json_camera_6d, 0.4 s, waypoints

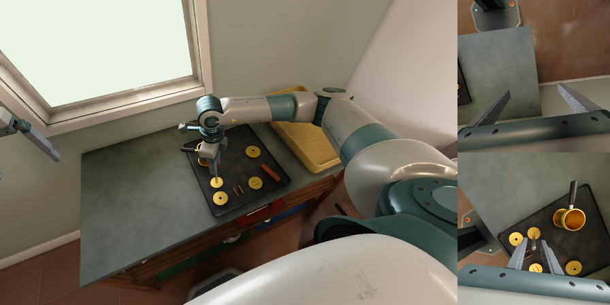R -51 53 725, 0 62 78, 22 -76 60, 36. L -557 35 535, 0 62 78, -90 34 -27, 128. Base. Head -26 52. Camera 731, 0 -62 -79
{"right": {"position": [-0.051, 0.053, 0.725], "rotation": [-0.975, -0.177, 0.137, 0.224, -0.764, 0.605], "gripper": 0.036}, "left": {"position": [-0.557, 0.035, 0.535], "rotation": [0.435, 0.706, -0.559, -0.900, 0.340, -0.272], "gripper": 0.128}, "base": [0.000, 0.000, 0.000], "head": [-0.450, 0.899]}

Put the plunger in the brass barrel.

{"right": {"position": [-0.051, 0.053, 0.725], "rotation": [-0.975, -0.177, 0.137, 0.224, -0.764, 0.606], "gripper": 0.001}, "left": {"position": [-0.557, 0.035, 0.535], "rotation": [0.435, 0.705, -0.560, -0.900, 0.340, -0.271], "gripper": 0.128}, "base": [0.000, 0.000, 0.000], "head": [-0.450, 0.899]}
